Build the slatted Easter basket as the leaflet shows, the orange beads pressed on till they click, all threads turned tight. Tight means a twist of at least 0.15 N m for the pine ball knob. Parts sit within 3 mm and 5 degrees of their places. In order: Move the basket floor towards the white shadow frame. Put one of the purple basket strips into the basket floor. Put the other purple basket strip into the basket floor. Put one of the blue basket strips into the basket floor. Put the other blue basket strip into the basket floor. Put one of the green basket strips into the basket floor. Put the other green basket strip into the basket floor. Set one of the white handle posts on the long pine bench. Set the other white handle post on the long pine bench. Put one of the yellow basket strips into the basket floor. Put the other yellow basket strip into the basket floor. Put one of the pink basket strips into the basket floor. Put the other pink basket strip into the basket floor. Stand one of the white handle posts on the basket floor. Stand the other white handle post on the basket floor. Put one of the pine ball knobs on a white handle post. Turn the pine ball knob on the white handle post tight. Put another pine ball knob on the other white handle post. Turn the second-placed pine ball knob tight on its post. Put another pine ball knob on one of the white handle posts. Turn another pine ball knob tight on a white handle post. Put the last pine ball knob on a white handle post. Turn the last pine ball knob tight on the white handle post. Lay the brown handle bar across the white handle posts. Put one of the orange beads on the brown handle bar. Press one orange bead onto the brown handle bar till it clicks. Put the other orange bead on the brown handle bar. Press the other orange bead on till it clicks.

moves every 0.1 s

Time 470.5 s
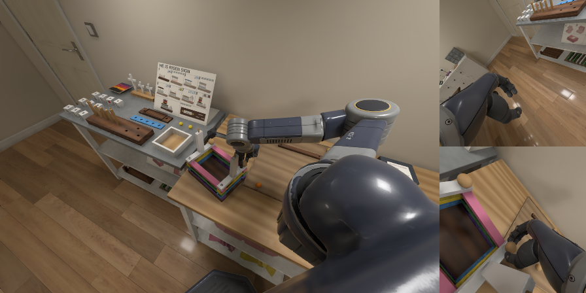C547 R524632352503598481551515585022t516528624i524564625m506566626r490542557l478541551e585559324 L365600243500600500570500428032t515477624i523430625m507430625r490460566l478461559e400605173 E466546

R503499499500553499500i499497499r499501499e472505522
R503500498500553499500t499507499e472484519
R503500498499553499500e475477515
R503499498499553499500e481481510
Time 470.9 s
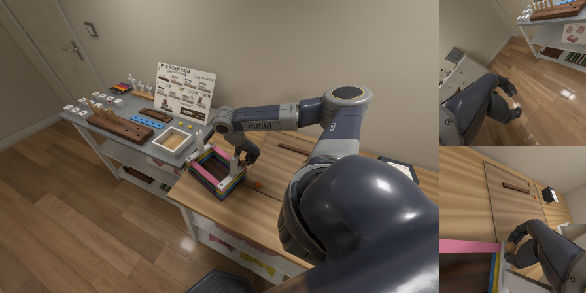C547 R524632353489598483597514522022t515527624i524564625m506565626r490543556l478541551e574555332 L365600243500600500570500428032t515477624i523430625m507430625r490460566l478461559e400605173 E466546

R502499498500543500500e486485506
R501499499500522500500t499510498
Ri500496499
Rt501511497
Rm500492497
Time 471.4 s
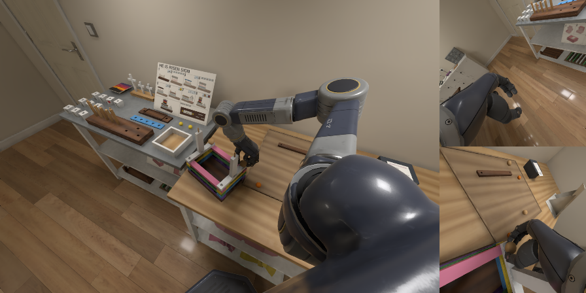C547 R524632353485598487599514493022t515528624i524564625m506565626r490543556l478541551e571552333 L365600243500600500570500428032t515477624i523430625m507430625r490460566l478461559e400605173 E466546

hold
hold
R500498498
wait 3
Rt500506499i499498500m500495498
Rt500501500i500499500m500499500
Rt500499500i500501500m500501500
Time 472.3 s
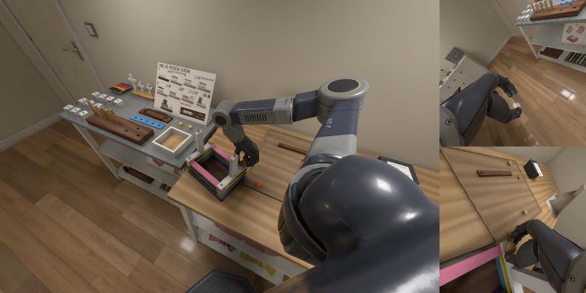C547 R524632353485598487599514493023t515527624i524564625m506566626r490543556l478541551e571552333 L365600243500600500570500428032t515477624i523430625m507430625r490460566l478461559e400605173 E466546

R500499498500496500500t500497500i500503500m500503500
R499499499500477500500
R499499499500458500500e500489498
R499499499501450500500
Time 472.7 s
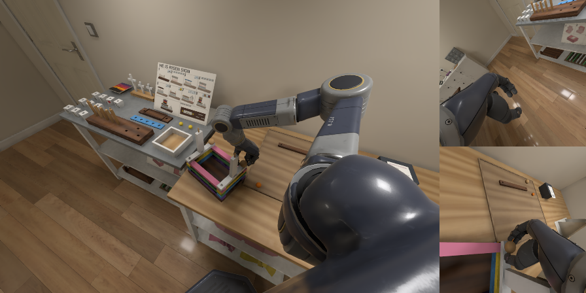C547 R524632352490598483596514526029t515525624i524568625m506569626r490543556l478541551e571549333 L365600243500600500570500428032t515477624i523430625m507430625r490460566l478461559e400605173 E466546

R499500499501448500500e511483491
R499500498500447500500e520495487
R499499498500447500500m500501500r500499501l500499501
R499499498500448501500r500498503l500498502
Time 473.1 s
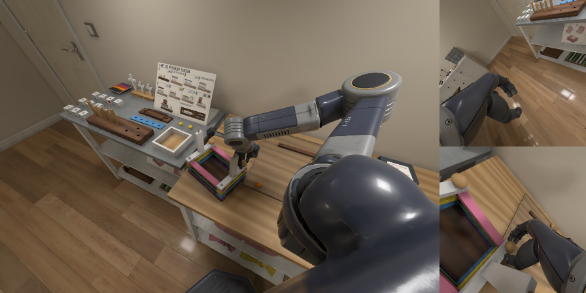C547 R523632352507598481539515591030t515525624i524568625m506570626r490542557l478541551e579546327 L365600243500600500570500428032t515477624i523430625m507430625r490460566l478461559e400605173 E466546

R500500498500448501500e527487474
R500500497500448501500l501500502e529493470
R500499497500450501500r500500502l501500502e532500467
R500499498501455501500i500501500
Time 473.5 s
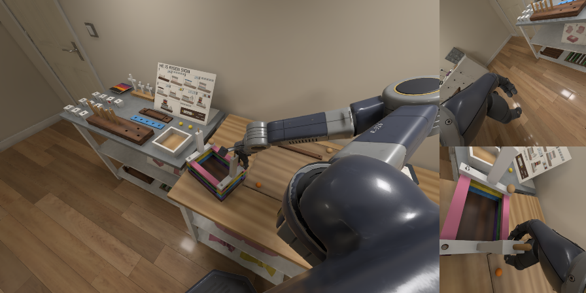C546 R523632352518598491464515592030t515524624i524568625m506570626r490541560l479540554e592543315 L365600243500600500570500428032t515477624i523430625m507430625r490460566l478461559e400605174 E466546

R501500498500460501500r500500502l500500502e515493478
R502500498499464501500m500499499e511496482
R501499499498468502500e509499486
R501499500498471502500i500499500
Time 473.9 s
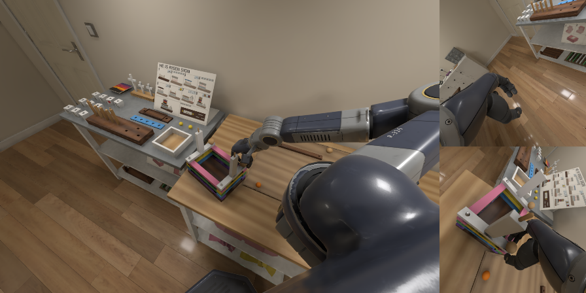C546 R523632351519598498426516565030t515524624i524569625m506570625r490541561l478540555e597541307 L365600243500600500570500428032t515477624i523430625m507430625r490460566l478461559e400605174 E466546

R502499500497472502500
R502500500496471502500e511533495
R501500501493468502500e512557498
R502500501490465503500e501556508
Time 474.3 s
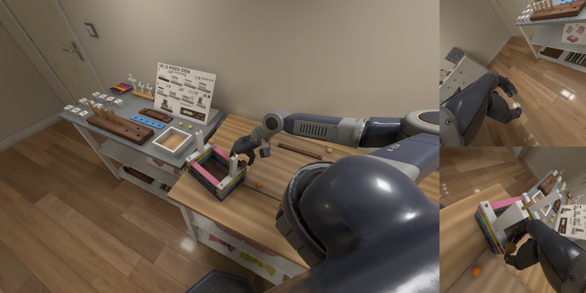C546 R524632352516599498403516519030t515524624i524568625m506570625r490541561l478540556e601554305 L365600243500600500570500428032t515477624i523430625m507430625r490460566l478461559e400605174 E466546

R501500500490471503500i500501500r500500501l501500501
R499499499495485501500r500500502l501499502
Rl501499503
R501499498r500500502l500500502
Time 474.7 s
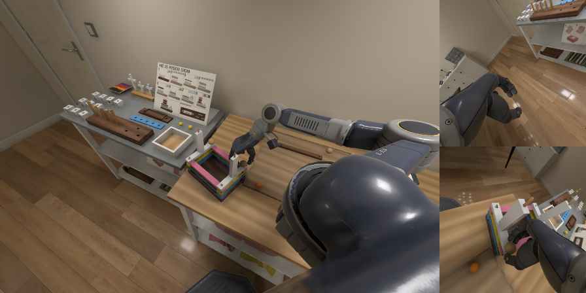C547 R524632352515599495401515498030t515524624i524569625m506570625r490541563l479539558e599562308 L365600243500600500570500428032t515477624i523430625m507430625r490460566l478461559e400605173 E466546

R502500498500500500500r500500502l500500502
R501500499r500500502
hold
hold
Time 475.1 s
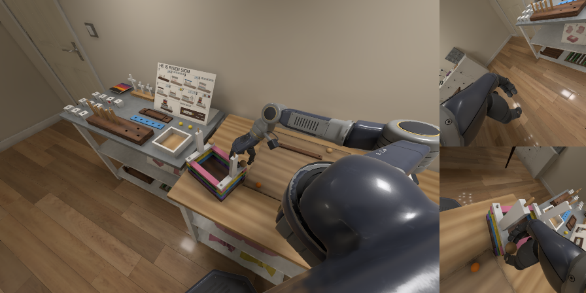C547 R524632352515599495401514498030t515524624i524569625m506570625r490541565l478539559e599563308 L365600243500600500570500428032t515477624i523430625m507430625r490460566l478461559e400605173 E466546

R501500500t500503500i499497500m500497500
R501500500t500505500i499495500m500495500
Rt500505500
R500499500500501500500t500502500i500495500m500500499
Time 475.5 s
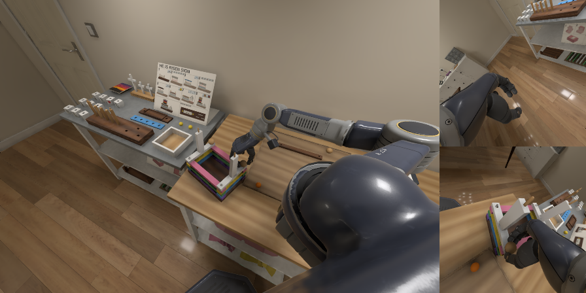C546 R524632352515599495401514498024t515527625i523565626m506567626r490541565l479539559e599563309 L365600243500600500570500428032t515477624i523430625m507430625r490460566l478461559e400605174 E466546

Rt500503499i500499499m500498499
R501499499501503500500t501508498i500497499m500496499r500500499l500500498
R501500499505515499500t501511497i499496498m500495499r500500497l501500497
R501500498509527497500t500508498i499497499m500496499e508476486
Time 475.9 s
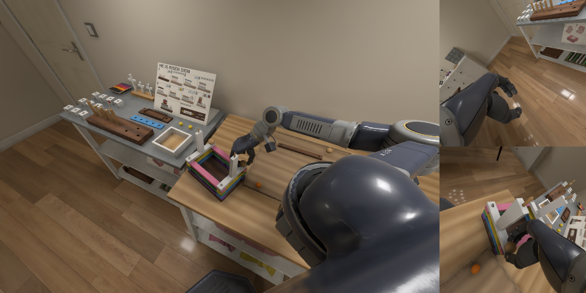C547 R524632352515599497402516515022t515528624i524565625m507566625r490541564l479539557e600561306 L365600243500600500570500428032t515477624i523430625m507430625r490460566l478461559e400605173 E466546

R500499498511532497500t500508498i499496499r500500497l501501497
R500499498508532498500i499495499m500495498r500500497e496460498
R500499499505531499500t501509498m500494498l500501498
R500500499504530499500t502510498i499494499m499493498r500500497l500500498
